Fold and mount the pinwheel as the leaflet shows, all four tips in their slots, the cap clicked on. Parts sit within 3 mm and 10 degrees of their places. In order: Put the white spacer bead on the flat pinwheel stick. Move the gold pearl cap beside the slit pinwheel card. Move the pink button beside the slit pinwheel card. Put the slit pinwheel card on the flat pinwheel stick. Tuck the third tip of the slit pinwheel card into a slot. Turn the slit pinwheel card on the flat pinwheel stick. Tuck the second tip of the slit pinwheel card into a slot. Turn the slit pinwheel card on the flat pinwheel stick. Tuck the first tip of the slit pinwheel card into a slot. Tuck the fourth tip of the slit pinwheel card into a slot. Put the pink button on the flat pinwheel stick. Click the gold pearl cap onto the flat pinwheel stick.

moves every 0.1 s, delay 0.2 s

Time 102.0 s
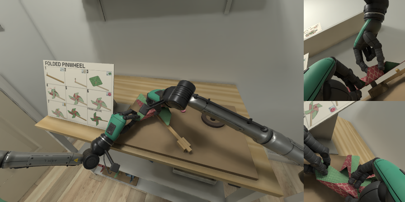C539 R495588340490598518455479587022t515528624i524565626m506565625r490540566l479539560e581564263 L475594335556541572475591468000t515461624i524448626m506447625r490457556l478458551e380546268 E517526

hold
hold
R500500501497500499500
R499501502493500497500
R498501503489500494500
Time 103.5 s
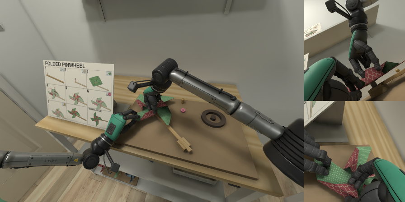C539 R494589342506599486454515588022t515527625i524565626m506564625r490540566l479539560e565554273 L475594335556541572475591468000t515461624i524448626m506447625r490457556l478458551e380546268 E517526

R503498497508500504500
R504498495513500507500
R504497493516500508500e531514486
R504496493517501509500
R504495493517500509500t501500500m500499500
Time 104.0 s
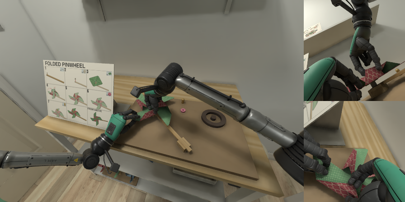C539 R495588341499600502454497589022t515529625i524565626m506566626r490540566l479539560e574558269 L475594335556541572475591468000t515461624i524448626m506447625r490457556l478458551e380546268 E517526

R503495493517500510500
R503495494518500509500t500499500
R503496494518500509500
R503497494516500509500
R502498495513500507500
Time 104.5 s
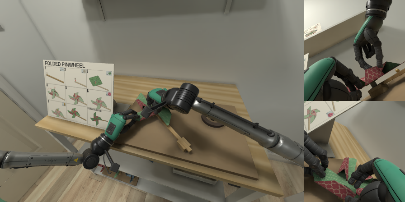C539 R496585339485594529457467584022t515528625i524565626m506565626r490540566l479539560e584565261 L475594335556541572475591468000t515461624i524448626m506447625r490457556l478458551e380546268 E517526

R502498497509500505500
Li498509496m500502499
hold
hold
hold
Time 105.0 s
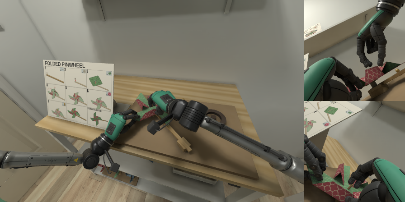C539 R496584338476586544460450577022t515528625i524565626m506565626r490540566l479539560e588573254 L475594335556541572475591468000t515461624i524448625m506447625r490457556l478458551e380546268 E517526

R510499505496501498500t500498500i500502500m500503500 Lt501492497i498507497m500502499
R522498510492501496500t500495500i500505500m500506500 Lt500497499i499502499m500501500
R535497516487501493500i500505500e514469509 Lt500501500i500499500m500499500
R542496519484501491500 L499500498t500501500i500499500m500498500
R547495521482501491500 L495500493t500502500i500498500m500497500
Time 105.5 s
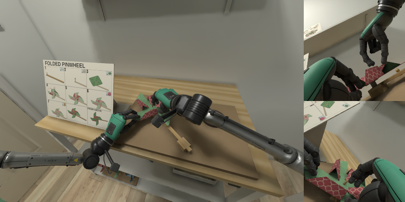C539 R502584341480590538459457580029t515525625i524569626m506569626r490540566l479539560e590570255 L475594335556541572475591468000t515462624i524448625m506447625r490457556l478458551e380546268 E517526

R547496520482501491500 L490500487t500502500i500498500m500497500
R546499520482501491500 L485499482t500505500i500493500m500494500r500501501l500501501
R542504519483501492500 L484497480499501501500t500511500i500487500m500489500r500501502
R530517513488500494500 L484491480496501503500t500511500i500487500m500489500r500502506l500501504
R517528507493500496500 L486484481493500505500t500507500r500501504
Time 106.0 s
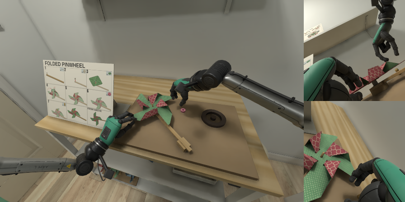C539 R527584351497600506456493590033t515523625i524571626m506571626r490540566l479539560e592553261 L470594329556541572474591468014t515469624i524439625m506439625r490458557l478459551e377542262 E517526

R506531502 L487477482491500507500m500496500r500501507l501501506e486473453
R502525500 L488475484490500508500r500501505
R500514499 L490478487491501507500r500501503l501501504
L493485490493501506500r500500502
Lr500500501
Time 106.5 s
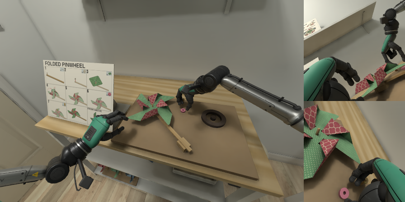C539 R532596352500600500456500590033t515523625i524571626m506571626r490540566l479539560e590556261 L463585320550558564464582455030t515476624i524431625m506431625r490460565l479461558e372530241 E517526

hold
L500500500
hold
hold
hold
R500505499
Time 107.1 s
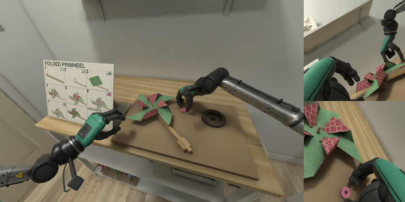C539 R532596352500600500456500590033t515523625i524571626m506571626r490540566l479539560e590556261 L462584319549561562462579452030t515476624i524431625m506431625r490460566l479461559e372528236 E517526

R499510498
R499514498
R500511499
R500508499
hold
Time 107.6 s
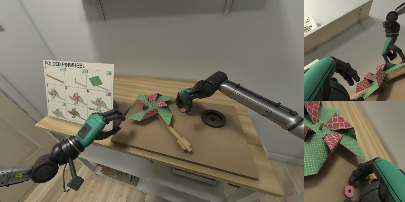C539 R532600352500600500456500590033t515523625i524571626m506571626r490540566l479539560e590558260 L462584319549561562462579452030t515476624i524431625m506431625r490460566l479461559e372528237 E517526

hold
R500503500 L500500501
hold
R500502500t501507500i500494500m500494500
R500501500
R500500500i500494500m500494500
Rt500507500i500494500m500494500
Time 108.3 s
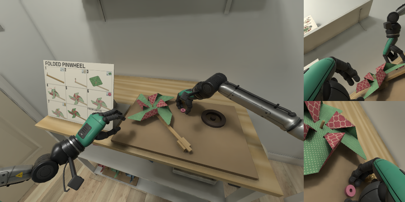C539 R532600352500600500456500590029t514524625i524568626m506568626r490540566l479539560e590559261 L462584319549561562462579452030t515476624i524431625m506431625r490460566l479461559e372528237 E517526

Rt500506500i500494500m500494500
Rt500503500i500496500m500494500
Rt500504499m500499499
Rt501509497i499496498m500498498r500500499l500500499
Rt501513497i499494498m500496498r500500497l501500498
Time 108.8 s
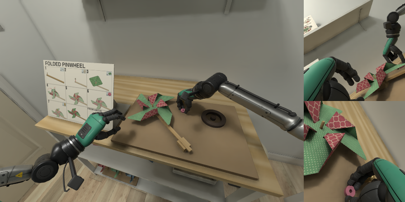C539 R532600352500600500456500590017t515529625i524562626m506560626r490540566l479539560e590558261 L462584319549561562462579452030t515476624i524431625m506431625r490460566l479461559e372528237 E517526

Rt501515496i499493498m500494498l501500497
R500495500t501514496r500500497
R500486500r500500497l501500497e502491502
R500472500r500500497
R500460500i498492497r500500497l501501498
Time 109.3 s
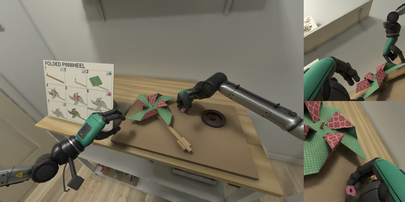C539 R532599352500600500456500590015t515531625i525562626m506561626r490540562l479539557e590558260 L462584319549561562462579452030t515476624i524431625m506431625r490460566l479461559e372528237 E517526

R495454500500499500500r500500497l500500498
R486454501500496500500
R473465502500493500500r500501498l500501498
R459480503500489500500
R449493503500486500500e468492518
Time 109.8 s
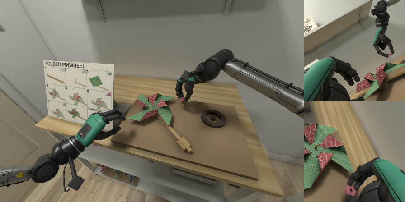C539 R528580352500600500454500589015t515531625i524561626m506561626r491540558l479539553e590551263 L462584319549561562462579452030t515476624i524431625m506431625r490460566l479461559e372528237 E517526

R445498503500485500500t502513496r499501499l500501499e464493518
R447499503500486500500
R451501503500487500500
R462504503501490501500r500501499l500501499
R479510501
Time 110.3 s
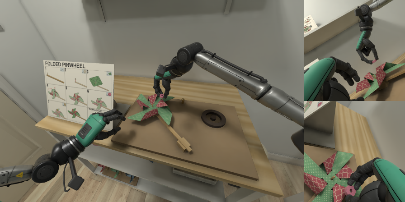C539 R501577354500600499433501574015t515531624i524561626m506561626r490541557l479541552e570546273 L462584319549561562462579452030t515476624i524431625m506431625r490460566l479461559e372528237 E517526

R493512500
R500507500500500500500
hold
hold
hold
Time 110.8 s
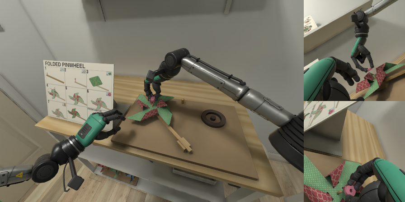C539 R496580354500600500429500571015t515531624i524561626m506561626r490542556l478542551e565548274 L462584319549561562462579452030t515476624i524431625m506431625r490460566l479461559e372528237 E517526

R498506497
R495513494
R495516494
R497513497
R499513499
R500513500
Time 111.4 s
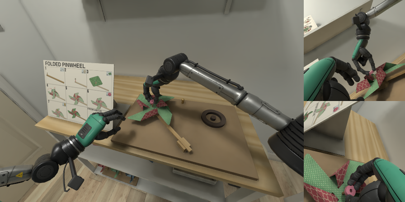C539 R494584352500600500429500571015t515531624i524561626m506561626r490542556l478542551e566550273 L462584319549561562462579452030t515476624i524431625m506431625r490460566l479461559e372528237 E517526

R500509500
hold
hold
Rt503513497m499494497r500501500
hold
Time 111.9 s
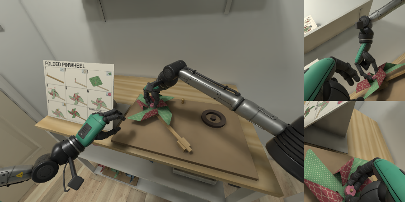C539 R494589352500600500429500571015t515531624i524561626m506561626r490542556l478542551e566552273 L462584319549561562462579452030t515476624i524431625m506431625r490460566l479461559e372528237 E517526

Rt501506499i499496499m500497499
Rt499500500i501500500m501501501r500499500
R500501500t499499500i500501500m501502501
Rt499499499i500502500m500502500
Rt500499500i499502500m500503500
